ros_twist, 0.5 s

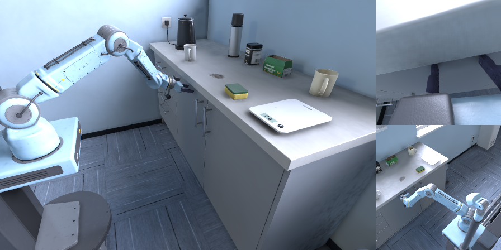R 773 258 783, 94 -3 -34, -3 -100 0, 72. Base. Camera 369 -764 1223, 31 78 -54, 93 -37 -1

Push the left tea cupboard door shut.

twist: {linear: {x: -0.131, y: 0.004, z: 0.018}, angular: {x: 0.00, y: 0.00, z: 0.00}}
gripper: {position: 0.072}
cmd_vel: {linear: {x: 0.000, y: 0.000}, angular: {z: 0.000}}
